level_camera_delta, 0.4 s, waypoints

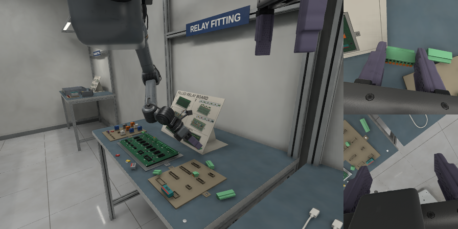R 194 -19 339, 0 100 0, 13 0 -99, 94. L 108 380 793, 70 71 0, 13 -13 -98, 41. Base. Camera 443, -1 28 96, 100 4 0

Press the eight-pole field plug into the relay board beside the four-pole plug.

R500500500500500500500 L401490551479492544491 B500500500
